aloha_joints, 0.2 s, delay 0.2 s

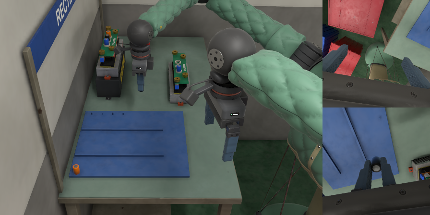R joints 119 58 -110 113 -75 88 -113, 698 -311 174, 0 0 -100, -26 -96 0, 18. L joints 134 50 -104 115 -57 97 -117, 606 208 369, 0 0 -100, 0 -100 0, 110. Torso joints 516. Base. Camera 853 728 876, -17 -77 -61, -98 21 2
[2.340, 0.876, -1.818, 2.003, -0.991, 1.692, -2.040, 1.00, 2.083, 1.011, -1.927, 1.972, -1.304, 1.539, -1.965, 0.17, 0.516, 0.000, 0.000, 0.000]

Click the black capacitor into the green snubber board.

[2.339, 0.876, -1.819, 2.003, -0.993, 1.691, -2.040, 1.00, 2.142, 1.243, -1.938, 2.107, -1.334, 1.626, -2.059, 0.00, 0.517, 0.000, 0.000, 0.000]
